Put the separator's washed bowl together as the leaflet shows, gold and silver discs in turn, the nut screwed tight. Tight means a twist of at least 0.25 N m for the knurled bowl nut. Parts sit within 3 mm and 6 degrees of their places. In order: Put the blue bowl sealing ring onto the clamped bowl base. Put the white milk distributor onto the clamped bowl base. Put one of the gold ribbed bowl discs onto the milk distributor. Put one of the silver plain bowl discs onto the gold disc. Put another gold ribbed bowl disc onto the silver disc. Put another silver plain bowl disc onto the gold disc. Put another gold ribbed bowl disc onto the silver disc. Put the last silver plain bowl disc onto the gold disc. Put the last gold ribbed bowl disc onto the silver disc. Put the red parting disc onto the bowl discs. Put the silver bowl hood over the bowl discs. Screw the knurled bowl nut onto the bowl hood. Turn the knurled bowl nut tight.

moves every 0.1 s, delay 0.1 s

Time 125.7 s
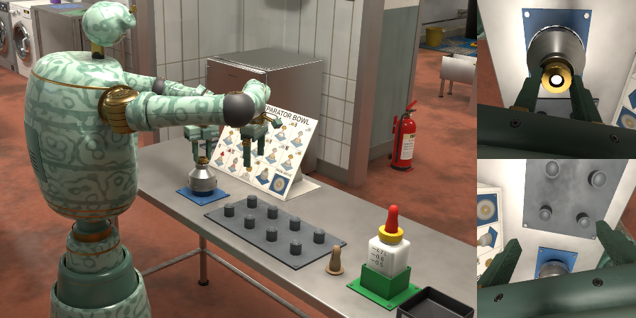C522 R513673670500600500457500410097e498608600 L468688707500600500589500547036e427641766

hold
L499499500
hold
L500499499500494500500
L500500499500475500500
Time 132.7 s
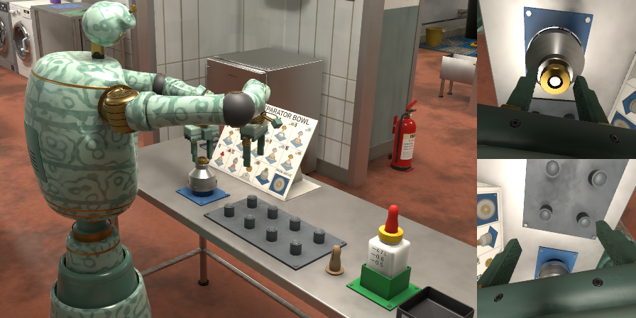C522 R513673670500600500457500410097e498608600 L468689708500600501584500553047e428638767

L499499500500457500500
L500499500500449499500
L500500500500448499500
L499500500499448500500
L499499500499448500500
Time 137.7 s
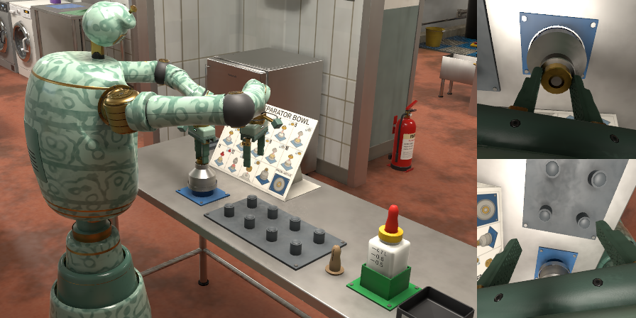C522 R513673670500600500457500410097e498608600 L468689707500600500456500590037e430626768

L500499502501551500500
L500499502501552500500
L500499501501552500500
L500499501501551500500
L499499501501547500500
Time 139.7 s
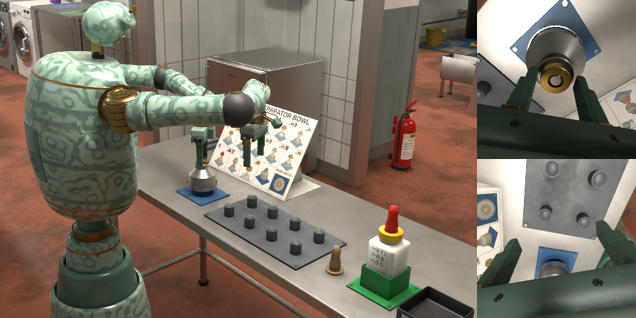C522 R513673670500600500457500410097e498608600 L468689707500600501511499599047e429630768

L499499500500447500500
L500499499500447500500
L500500500500448500500
L500500500499447500500
L499499500499447499500
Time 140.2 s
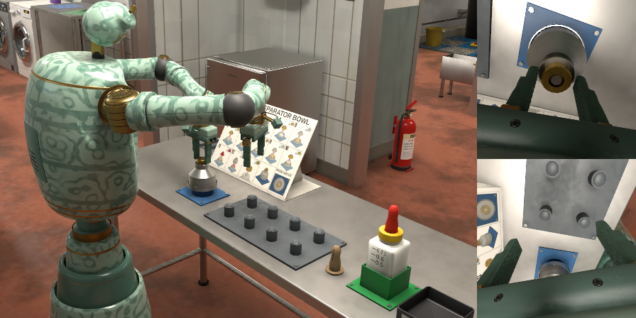C522 R513673670500600500457500410097e498608600 L468689708500600501423499564047e431621768

L499499499500447500500
L500499499500447500500
L500499499500447500500
L499499500499448500500
L499499500499448499500
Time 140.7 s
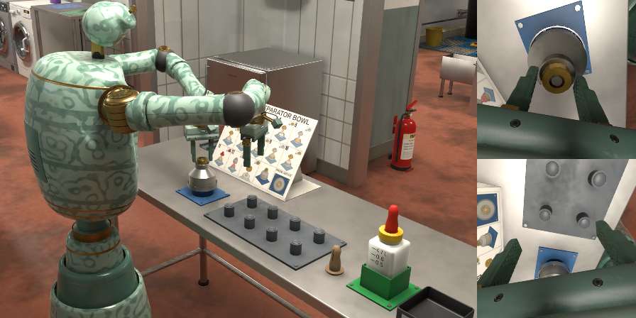C522 R513673670500600500457500410097e498608600 L468689708500600501405500470047e432613766

L499499500500447500500
L500499500500447500500
L500499500500447500500
L499499499499448500500
L500500499499448499500
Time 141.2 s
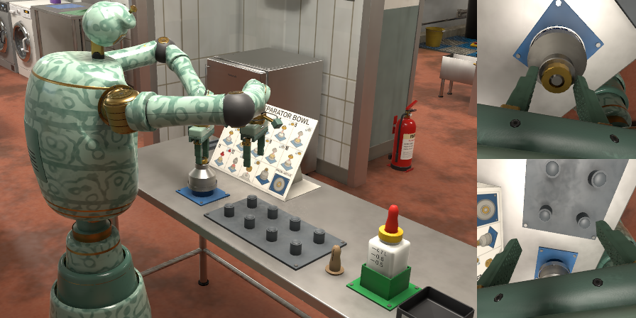C522 R513673670500600500457500410097e498608600 L468689708500600501473501404047e432604762

L500500500500452500483
L499499500500472500500
hold
L499499499500499500500
L499499499500505500500
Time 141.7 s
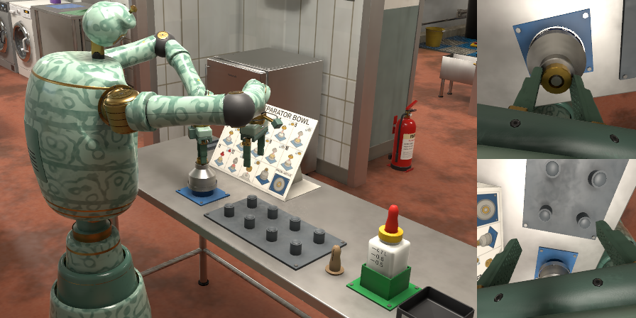C522 R513673670500600500457500410097e498608600 L468689708500600501527501404037e433598759

L499499499500525500490
L499499500500544500500
L499499500500552500500
L499499500500554500500
L499499500501553501500
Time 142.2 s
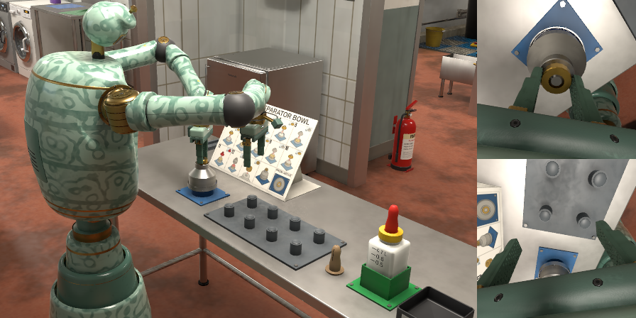C522 R513673670500600500457500410097e498608600 L468689708500600501464501407037e432603762

L500499501501554501500
L500499501500554500500
L500499501500553500500
L500499501500554500500
L500499501501554500500
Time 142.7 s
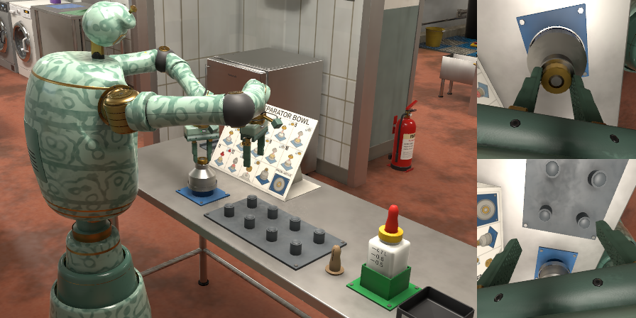C522 R513673670500600500457500410097e498608600 L468689707500600501402500481037e431613766

L500499502501554500500
L500499502501554500500
L500499502501553500500
L500499502501554500500
L500499502501554500500
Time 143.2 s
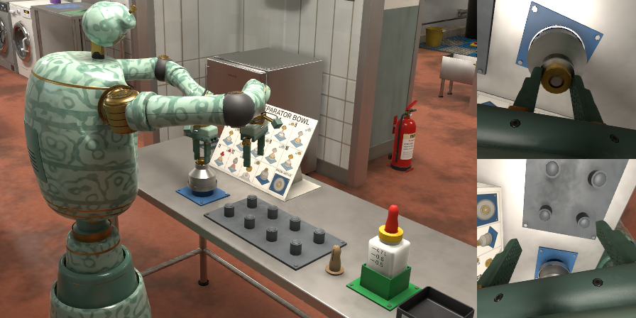C522 R513673670500600500457500410097e498608600 L468689707500600500431500573037e430622768

L500499502501554500500
L500499502501553500500
L500499502501553500500
L500499502501554500500
L500499501501554500500
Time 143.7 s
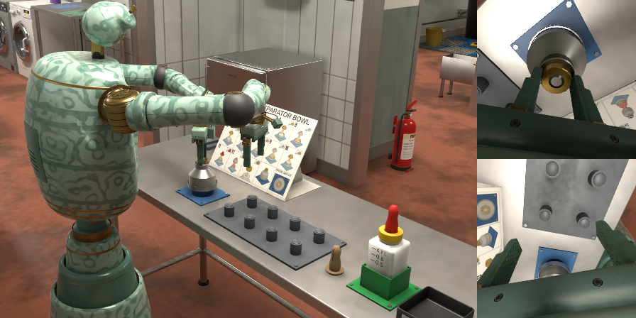C522 R513673670500600500457500410097e498608600 L468689707500600500525500597037e429630769

L499500500500498500500
L499500500
hold
L500500500500497500500
hold
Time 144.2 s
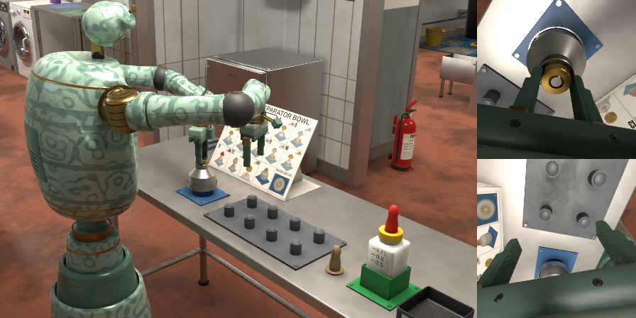C522 R513673670500600500457500410097e498608600 L468689707500600500535500594037e429631768

L500500500500498500515
hold
L500499500
L499492501
L498483503
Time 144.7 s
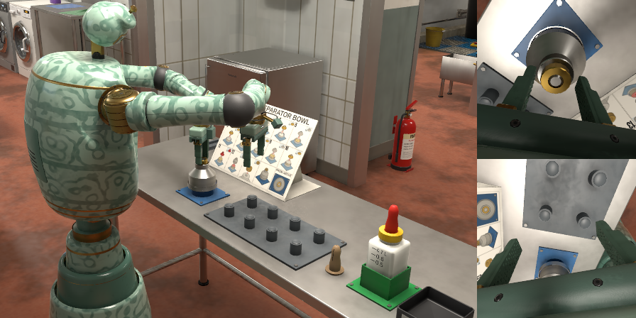C522 R513673670500600500457500410097e498608600 L468689707500600500533500594052e429631768

L492477515
L484477531
L480479543
L478484547500500500500
L478488545
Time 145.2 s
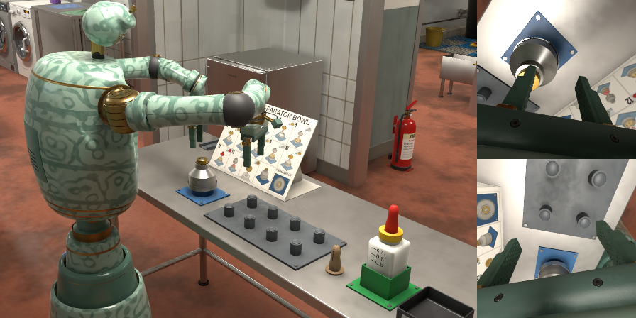C522 R512673670500600500457500410097e498608600 L461678722500600500533500595052e422623779

L480490543
L484493534
L488495524
L493497513
hold
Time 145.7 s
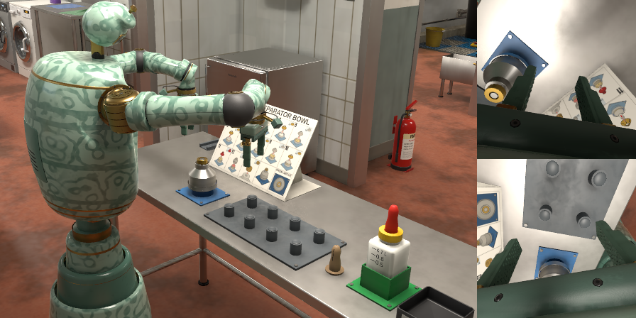C522 R512673670500600500457500410097e498608600 L453674740500600500533500595052e405621793

hold
L500500500
hold
hold
hold
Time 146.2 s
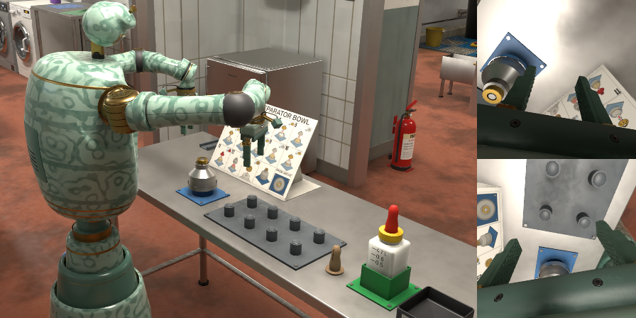C522 R513673670500600500457500410097e498608600 L453674740500600500533500595052e404620794

hold
hold
hold
hold
hold
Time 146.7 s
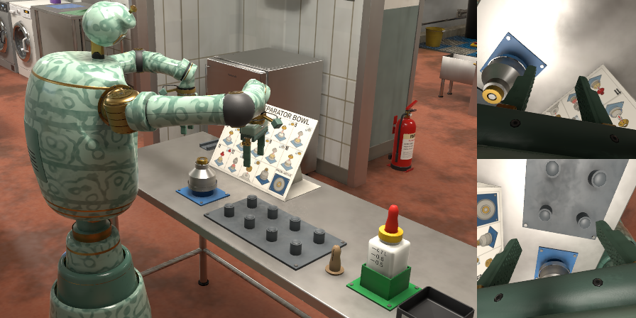C522 R513673670500600500457500410097e498608600 L453674740500600500533500595052e404620794

done
